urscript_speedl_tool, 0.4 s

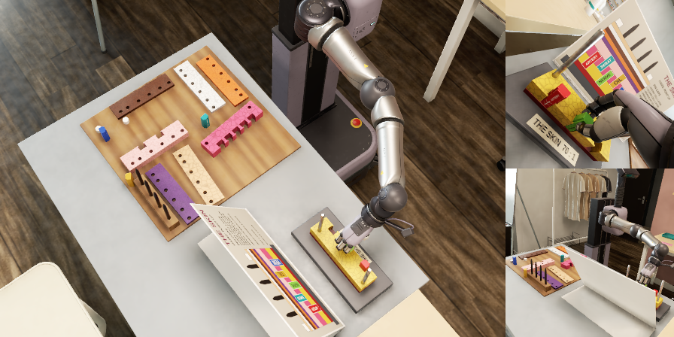R 225 1487 509, -7 100 1, -82 -5 -57, 13, tips 13 27 104, 18 52 105, 3 53 104, -11 49 103. Base. Camera 1576, -2 90 45, 100 2 0

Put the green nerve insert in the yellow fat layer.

speedl(in_tool([0.000, 0.000, 0.000, 0.00, 0.00, 0.00]), a=5)
rq_move(187)
set_thumb([-0.001, -0.027, 0.005])
set_index([0.000, 0.020, 0.003])
set_middle([0.000, 0.017, 0.003])
set_ring([0.000, 0.014, 0.000])
set_base([0.000, 0.000, 0.000])
